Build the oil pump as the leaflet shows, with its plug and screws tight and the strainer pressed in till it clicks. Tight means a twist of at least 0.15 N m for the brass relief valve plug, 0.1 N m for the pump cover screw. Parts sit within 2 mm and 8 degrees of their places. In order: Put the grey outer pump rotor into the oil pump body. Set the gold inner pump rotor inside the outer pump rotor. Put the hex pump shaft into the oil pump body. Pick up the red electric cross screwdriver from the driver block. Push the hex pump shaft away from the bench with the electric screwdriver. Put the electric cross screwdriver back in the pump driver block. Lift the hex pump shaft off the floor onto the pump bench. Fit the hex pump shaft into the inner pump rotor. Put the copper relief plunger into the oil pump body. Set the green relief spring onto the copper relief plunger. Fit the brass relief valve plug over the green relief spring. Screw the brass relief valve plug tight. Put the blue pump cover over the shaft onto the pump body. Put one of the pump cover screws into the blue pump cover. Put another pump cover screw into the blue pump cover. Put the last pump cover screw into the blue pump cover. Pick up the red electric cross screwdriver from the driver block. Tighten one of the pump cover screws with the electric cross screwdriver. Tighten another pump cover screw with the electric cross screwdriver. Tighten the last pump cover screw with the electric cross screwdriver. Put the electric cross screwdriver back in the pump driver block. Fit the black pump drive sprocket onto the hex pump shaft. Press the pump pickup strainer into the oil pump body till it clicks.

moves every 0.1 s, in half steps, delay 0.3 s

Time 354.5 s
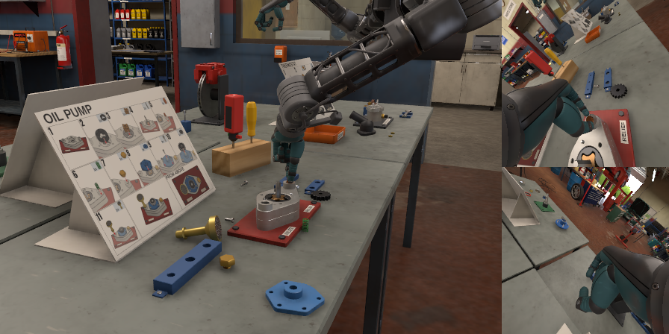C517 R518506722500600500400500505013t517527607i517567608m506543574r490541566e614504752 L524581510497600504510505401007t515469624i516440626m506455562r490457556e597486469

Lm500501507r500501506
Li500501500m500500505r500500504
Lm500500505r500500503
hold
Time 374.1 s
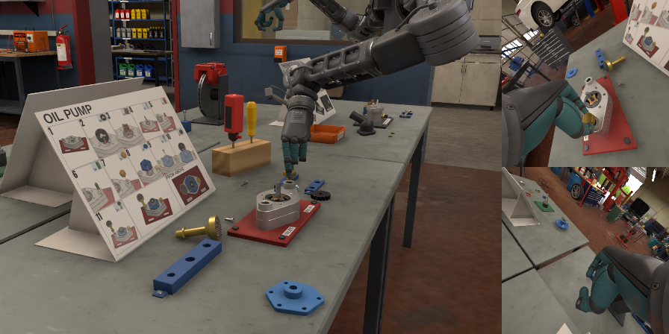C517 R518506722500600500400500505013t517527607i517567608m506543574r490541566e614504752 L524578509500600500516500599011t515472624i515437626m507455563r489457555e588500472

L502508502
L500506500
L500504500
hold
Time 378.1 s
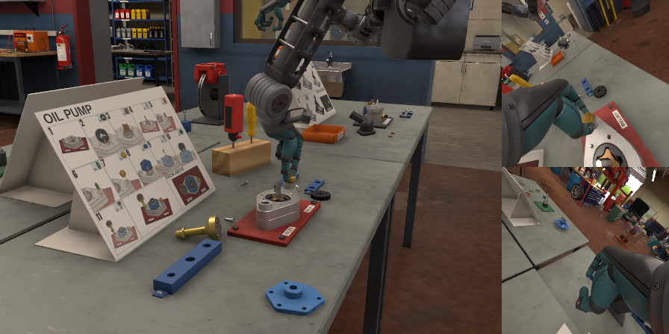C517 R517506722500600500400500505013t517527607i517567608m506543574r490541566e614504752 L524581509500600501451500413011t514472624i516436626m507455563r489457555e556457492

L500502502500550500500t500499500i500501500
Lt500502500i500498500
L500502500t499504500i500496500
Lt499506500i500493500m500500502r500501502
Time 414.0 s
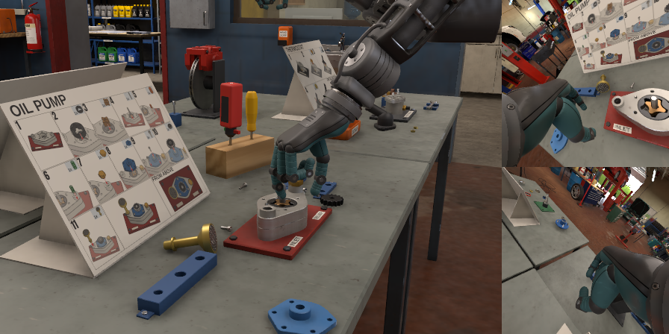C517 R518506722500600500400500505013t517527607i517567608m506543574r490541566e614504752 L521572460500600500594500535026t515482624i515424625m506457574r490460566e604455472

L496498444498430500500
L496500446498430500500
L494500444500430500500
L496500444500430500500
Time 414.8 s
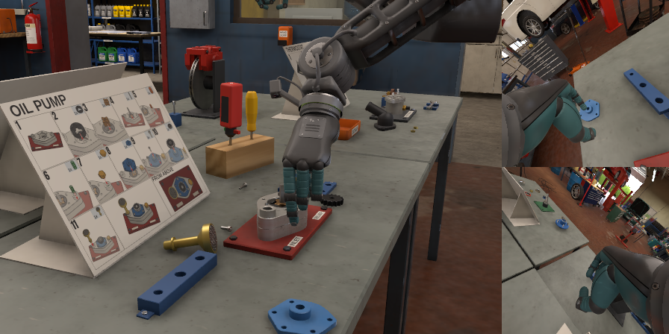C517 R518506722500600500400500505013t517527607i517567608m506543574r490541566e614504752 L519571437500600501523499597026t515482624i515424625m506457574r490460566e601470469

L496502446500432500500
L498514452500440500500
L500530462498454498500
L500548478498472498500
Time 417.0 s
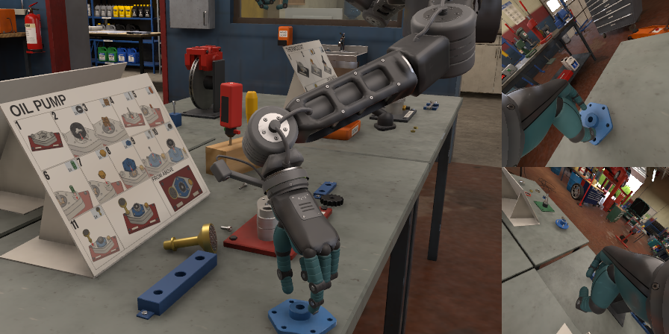C517 R518506722500600500400500505013t517527607i517567608m506543574r490541566e614504752 L518594415500600501447500585026t515482624i515424625m506457574r490460566e579513480

hold
hold
L500502500
L500504500
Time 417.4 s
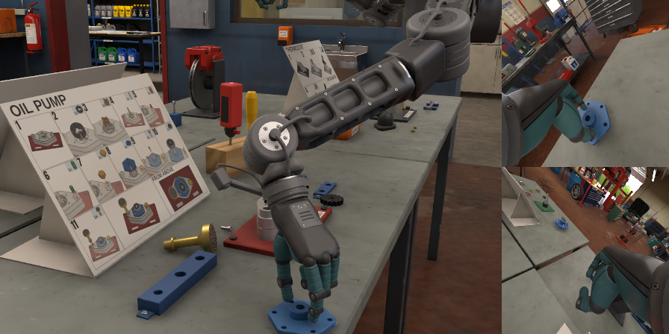C517 R518506722500600500400500505013t517527607i517567608m506543574r490541566e614504752 L518596415500600500447500585026t515482624i515424625m506457574r490460566e578514481

L500506502
L500506500
L500506500
L500506500
L500500502
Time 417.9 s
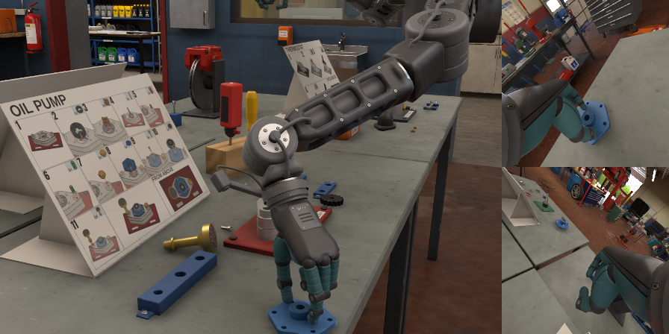C517 R518506722500600500400500505013t517527607i517567608m506543574r490541566e614504752 L518597415500600500447500585026t515482624i515424625m506457574r490460566e578515481

hold
hold
hold
hold
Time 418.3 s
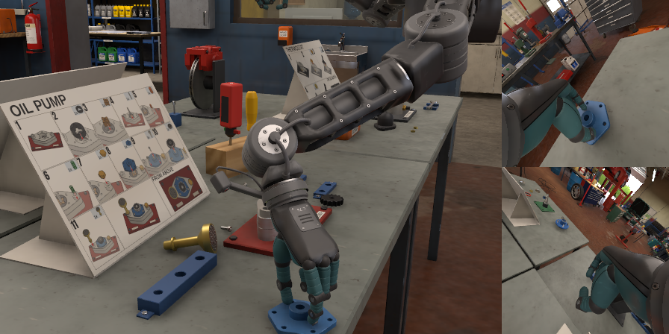C517 R518506722500600500400500505013t517527607i517567608m506543574r490541566e614504752 L518597415500600500447500585026t515482624i515424625m506457574r490460566e577515482

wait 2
L500498500t500495500i499505500
Li500505500
Li500505500
Lt500496500i500506500
hold
Lt500497501i500506500
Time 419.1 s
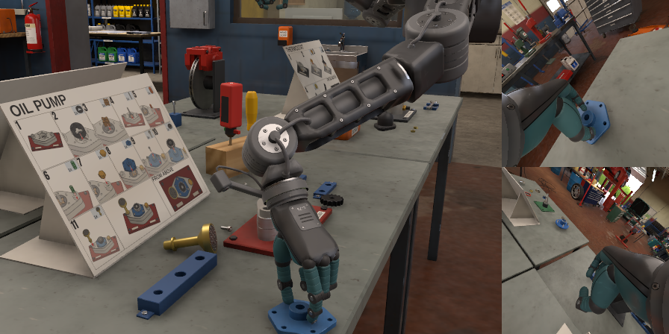C517 R518506722500600500400500505013t517527607i517567608m506543574r490541566e614504752 L518597415500600500447500585021t515479624i515427626m506457574r490460566e578515481

Lt500497500i500500499
L500500500t500499500
Lt501493498i501509498m500500499
Lt501487496i502517496m500500497r500500497
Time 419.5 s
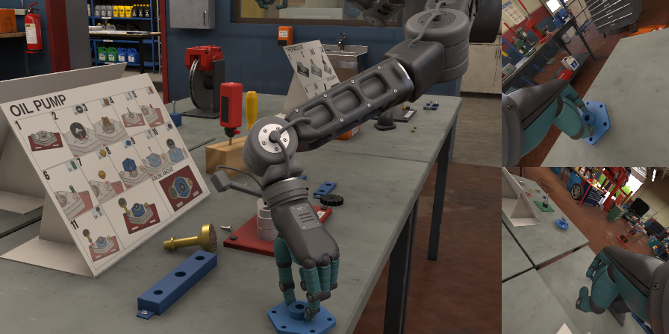C517 R518506722500600500400500505013t517527607i517567608m506543574r490541566e614504752 L518597415500600500447500585015t515475625i515432626m506457574r490460566e578515481

Lt502481495i503522494
Lt502481495m500500497r500500497
Lm500500497r500500497
Lt502481494m500500497
Lm500500497r500500497
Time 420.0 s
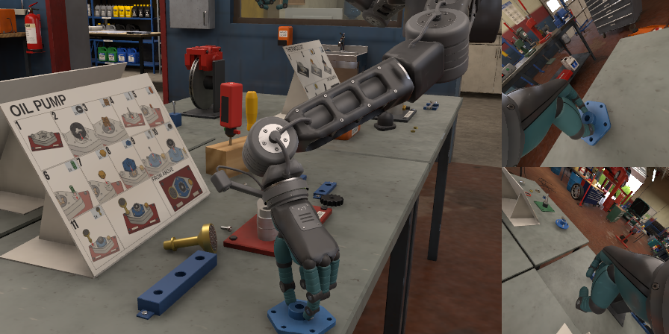C517 R518506722500600500400500505013t517527607i517567608m506543574r490541566e614504752 L518597415500600500447500585013t515474624i515435625m506457571r490460563e578515481

hold
L500490500m500500497r500499497
L500470502
L500456518500508502500m500500497r500499498
L496452546500522502500
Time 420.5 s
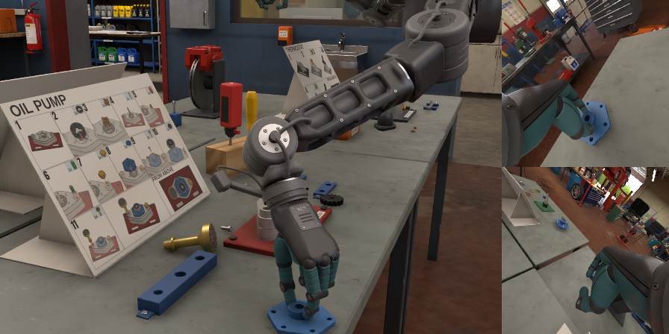C517 R518506722500600500400500505013t517527607i517567608m506543574r490541566e614504752 L518597415500600500447500585013t515474624i515435625m506457567r490460559e578515481

L498460576500536500500m500499498r500499499
L496466598500544498500
L496468606500548498500
L498468606502550500500t501481495m500499499r500499499
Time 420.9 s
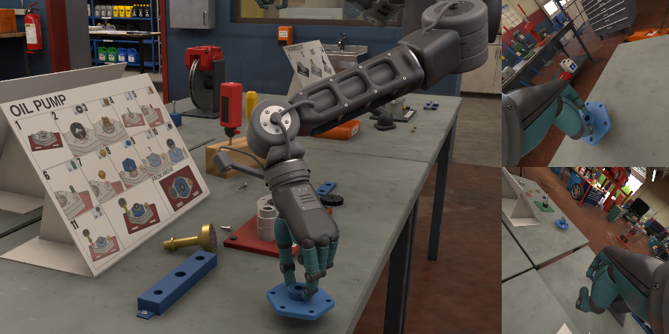C517 R518506721500600500400500505013t517527607i517567608m506543574r490541566e614504752 L518590419499600500453500588013t516473624i515434625m506457564r490459557e585509476

L498468606502550500500
L498470606502548500500
L496470606502548500500
L498468606502548500500
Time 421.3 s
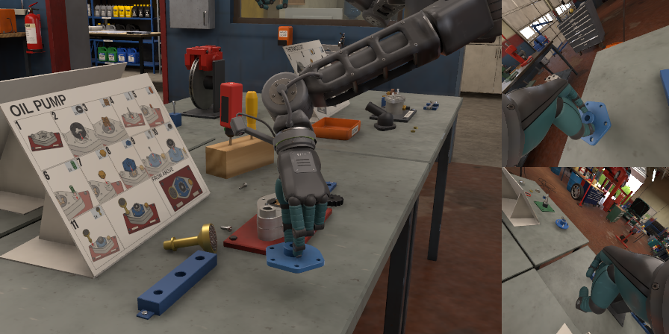C517 R518506722500600500400500505013t517527607i517567608m506543574r490541566e614504752 L518583439500600499483501598013t516473624i515434625m506455563r490458556e595494470

L498468604502548498500
L498468604502548498500
L496468604500548500500
L496468604500548502500
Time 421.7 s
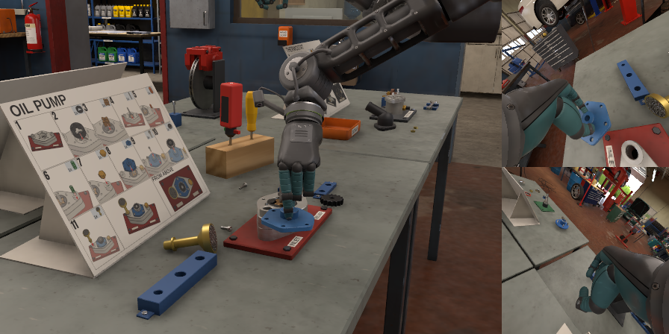C517 R518506722500600500400500505013t517527607i517567608m506543574r490541566e614504752 L517578457499600499512501599014t515474624i515434625m506455562r490457555e598480468

L498474594502544500500
L498482578502536500500
L498496554502526500500
L498510528
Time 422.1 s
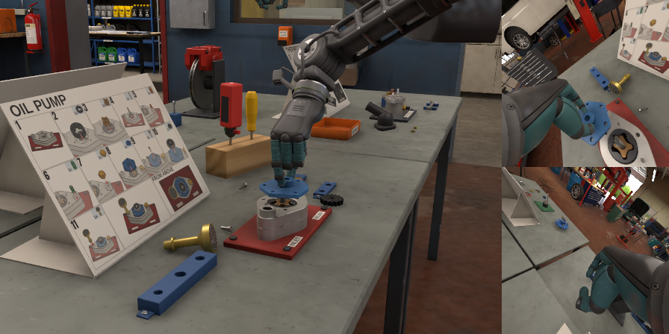C517 R518506722500600500400500505013t517527607i517567608m506543574r490541566e614504752 L517572478500600499544501590014t515474624i515434625m506455562r490457555e598474469

L500516508500504500500
L500516500
L500510500
L500506500
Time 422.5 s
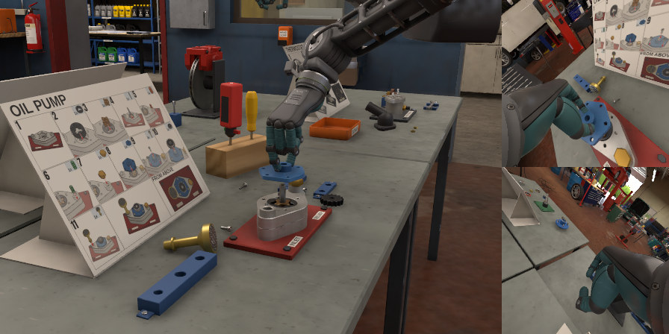C517 R518506722500600500400500505013t517527607i517567608m506543574r490541566e614504752 L517570493499600500563500577014t515474624i515434625m506455562r490457555e598474469

hold
hold
hold
L498502500500502500500
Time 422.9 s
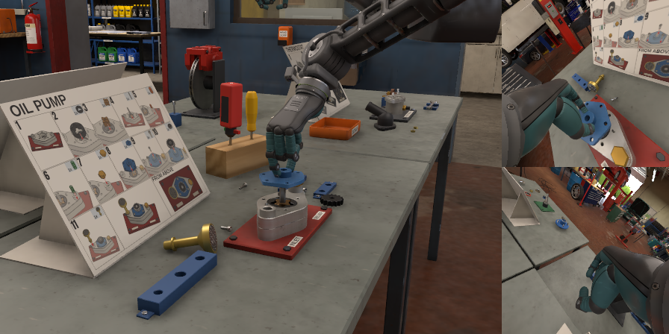C517 R518506722500600500400500505013t517527607i517567608m506543574r490541566e614504752 L517572493499600500564500577014t515474624i515434625m506455562r490457555e598476469

L498506500500504500500
L500510502500506500500
L500510502
L500512502
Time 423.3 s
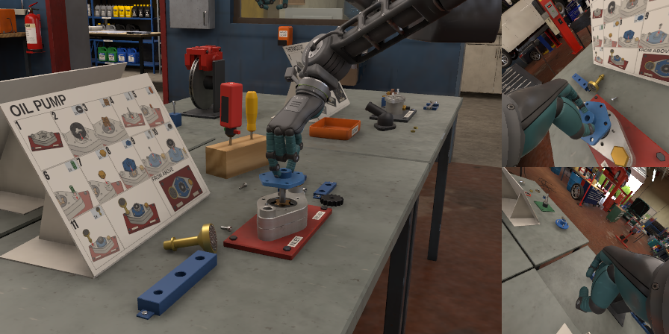C517 R518506722500600500400500505013t517527607i517567608m506543574r490541566e614504752 L517572493499600500564501577014t515474624i515434625m506455562r490457555e598476469

L500512500500502500500
L500512500
L500510500
L500510500
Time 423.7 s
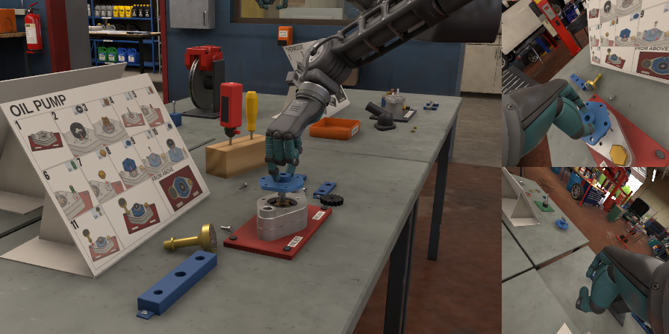C517 R518506722500600500400500505013t517527607i517567608m506543574r490541566e614504752 L516575493499600500566501575014t515474624i515434625m506455562r490457555e598478468

L502510498
L502512498
L500512500
L500512502
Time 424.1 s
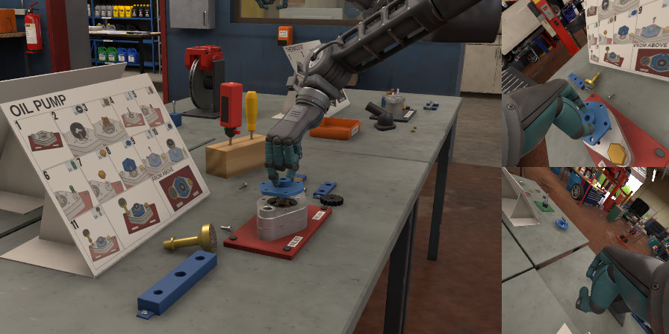C517 R518506722500600500400500505013t517527607i517567608m506543574r490541566e614504752 L517577494499600500567500575014t515474624i515434625m506455562r490457555e598480468

L500510500
L500510500
L500510500
L500512500
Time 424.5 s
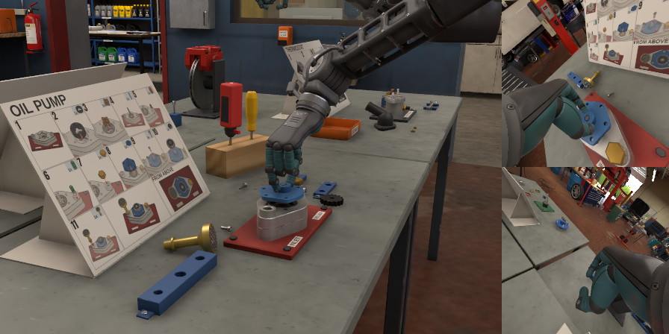C517 R518506722500600500400500505013t517527607i517567608m506543574r490541566e614504752 L517579493499600500567500575014t515474624i515434625m506455562r490457555e598482468

L500512500
L500510500
hold
hold
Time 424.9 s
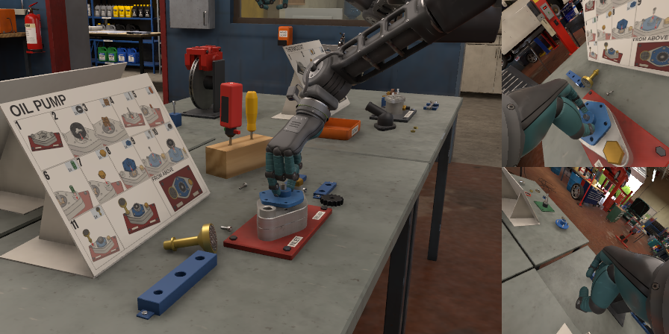C517 R518506722500600500400500505013t517527607i517567608m506543574r490541566e614504752 L517582494499600500567500575014t515474624i515434625m506455562r490457555e598484468

Lt500485496i502514496
L500498500t500495499i501505499
Lt500501500i500499500
Lt500503500i500497500
Lt500505500i500495500
Lt500506500i500493500m500501505r500502505
Lt500504500i500495500m500502507r500501505
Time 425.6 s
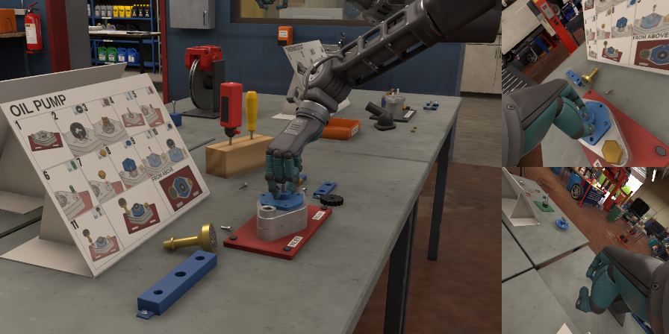C517 R518506722500600500400500505013t517527607i517567608m506543574r490541566e614504752 L517583494499600500567500575015t515474624i515434625m506455562r490457555e597485469

Lt500501500m500501508r500500506
Lm500500506r500501506
L500484500m500500505
L500458500r500501503
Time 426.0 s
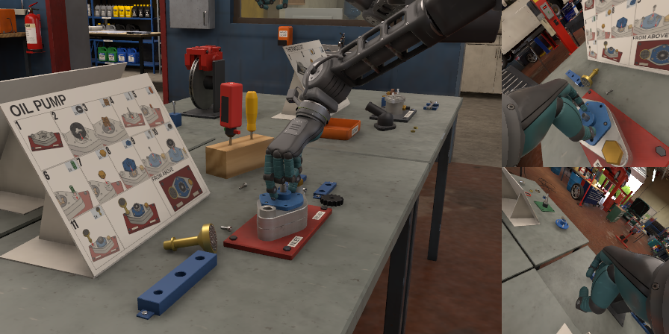C517 R518506722500600500400500505013t517527607i517567608m506543574r490541566e614504752 L517583494499600500567500575024t515480624i515427625m506456566r490459559e597485469

L500450498
L500468498r500500501
hold
hold
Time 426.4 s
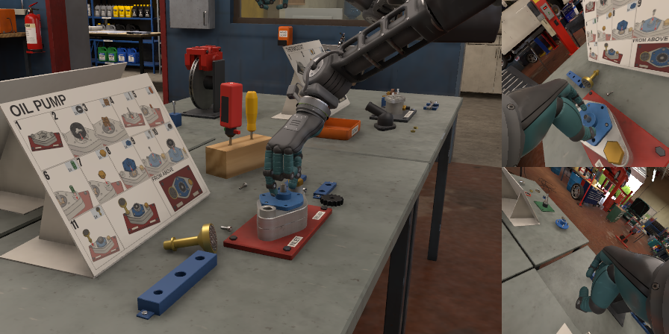C517 R518506722500600500400500505013t517527607i517567608m506543574r490541566e614504752 L517579494499600500567500575023t515480624i515426625m506457573r490460565e598482468

hold
hold
Lt500504501i500496501
Lt499513502i499485502
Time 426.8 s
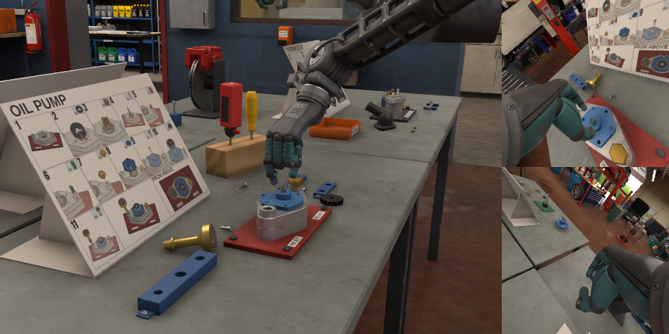C517 R518506722500600500400500505013t517527607i517567608m506543574r490541566e614504752 L517575493499600500567500575023t515480624i515426625m506457574r490460566e598478468

Lt500524500i500477500
Lt500527498i500475497
Li501483497
Lt500510498
hold
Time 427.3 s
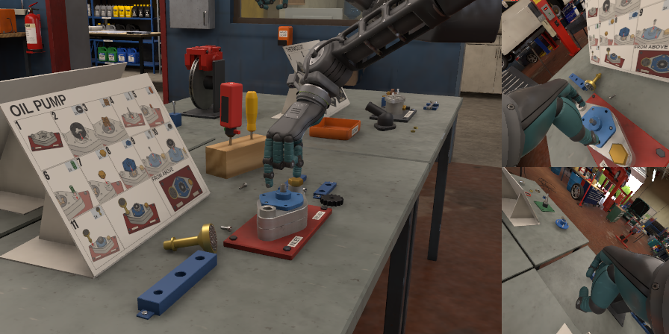C517 R518506722500600500400500505013t517527607i517567608m506543574r490541566e614504752 L517575493499600500567500575050t515497626i515407627m506457574r490460566e598478468

hold
L498482500
L494470500500498500500
L476490496500494500500
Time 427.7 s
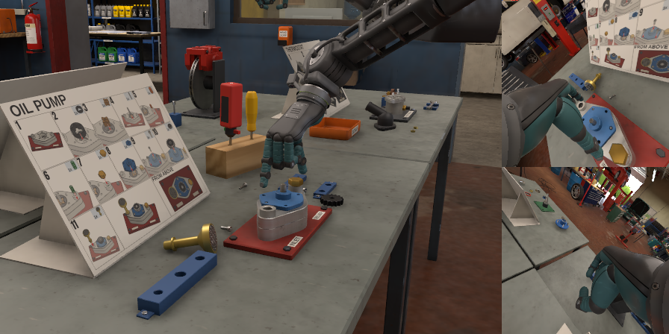C517 R518506722500600500400500505013t517527607i517567608m506543574r490541566e614504752 L517575493499600500567500575070t515512623i515396624m506457574r490460566e598478468

L456528494500490500500t500490501i499505501
L440558496500488498500t500484501i499512501
L434566494500488500500t500486499i500512500
L440568494500488500500t500489494
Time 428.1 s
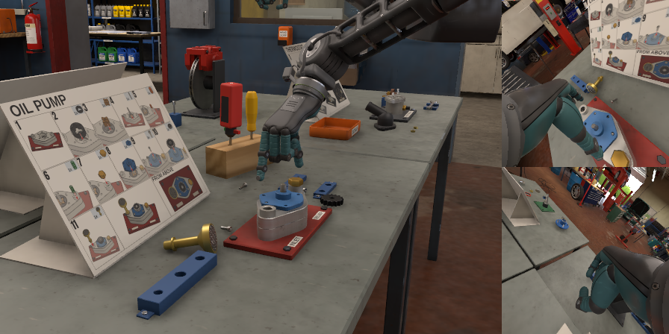C517 R518506721500600500400500505013t517527607i517567608m506543574r490541566e614504752 L514573493500600500565500576070t515512623i515397625m506457574r490460566e598477469

L450560494500490500500t500489487i500508489
L470550496500492500500t502488485i501511482e478558524
L490552496t505486488i501510484
L498526500t503487494i502509492
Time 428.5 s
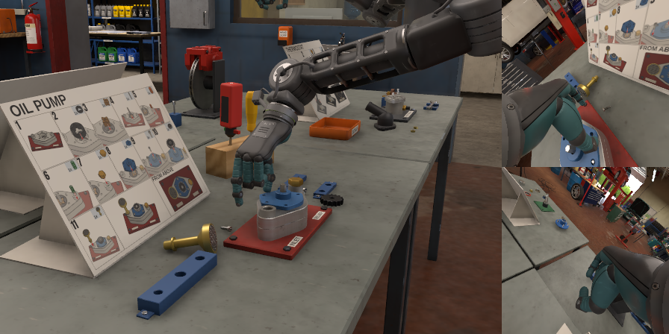C517 R518506722500600500400500505013t517527607i517567608m506543574r490541566e614504752 L503584492500600501559500581048t514496622i515410625m506457574r490460566e594503472

L500506498i501511498
Lt501489499i501512500
Lt500501499i500501499
Lt500498498i501502498m500500498r500500498
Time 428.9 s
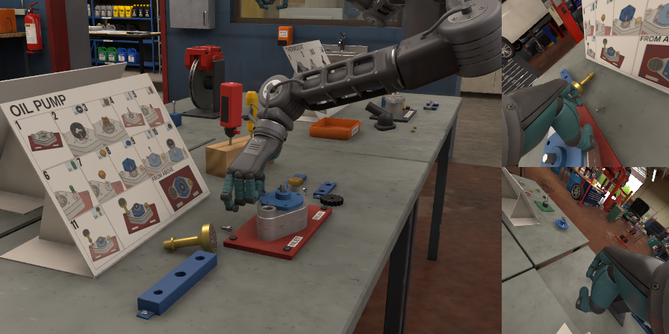C517 R518506722500600500400500505013t517527607i517567608m506543574r490541566e614504752 L499592492500600501556499583023t517479607i517425608m506457574r490460566e591511475

Lt500495498i501505497m500500497r500500497
Lt500490497i501510497m500500497
Lt501491497i501509497m500500497r500500497
Lt501492498i501507498m500500497r500500497
